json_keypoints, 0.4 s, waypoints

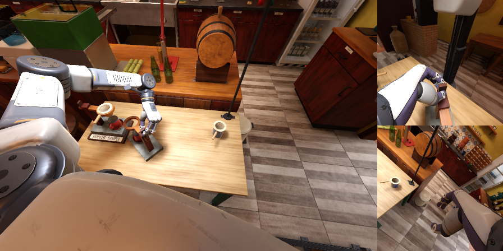R 530 -340 1309, 0 0 -100, 91 43 0, 46, tips 15 16 124, 24 77 125, 7 77 125, -10 40 66, -22 40 59. L 352 350 1021, -63 18 -76, 28 96 -1, 4, tips 15 -35 124, 24 -54 125, 6 -54 125, -10 -43 56, -22 -42 51. Base. Camera 117 29 1559, 53 23 -82, 40 -92 0
{"right": {"points": [530.4, -340.3, 1428.6, 500.1, -354.6, 1308.7, 560.2, -326.4, 1308.5], "thumb": [15.3, 15.8, 124.3], "index": [23.9, 77.0, 125.3], "middle": [6.6, 77.4, 125.0], "ring": [-10.1, 39.9, 66.0], "little": [-21.6, 39.5, 59.0]}, "left": {"points": [428.2, 329.2, 1111.5, 355.9, 361.8, 1020.6, 349.0, 338.6, 1021.0], "thumb": [15.4, -34.9, 123.9], "index": [23.8, -53.9, 125.5], "middle": [6.4, -54.3, 125.1], "ring": [-10.0, -43.0, 55.9], "little": [-21.8, -41.8, 50.8]}, "base": [0.0, 0.0, 0.000]}

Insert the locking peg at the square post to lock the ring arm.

{"right": {"points": [530.3, -340.3, 1428.9, 500.0, -354.6, 1309.0, 560.1, -326.3, 1308.8], "thumb": [15.4, 15.9, 124.3], "index": [23.9, 76.9, 125.3], "middle": [6.5, 77.7, 125.0], "ring": [-10.1, 40.5, 65.2], "little": [-21.1, 39.5, 59.1]}, "left": {"points": [428.4, 328.2, 1106.3, 355.8, 359.6, 1015.5, 350.1, 340.4, 1015.7], "thumb": [15.7, -48.4, 119.6], "index": [22.3, -47.1, 123.0], "middle": [5.8, -47.9, 122.2], "ring": [-10.1, -43.2, 55.7], "little": [-21.4, -41.8, 50.8]}, "base": [0.0, -0.1, 0.000]}
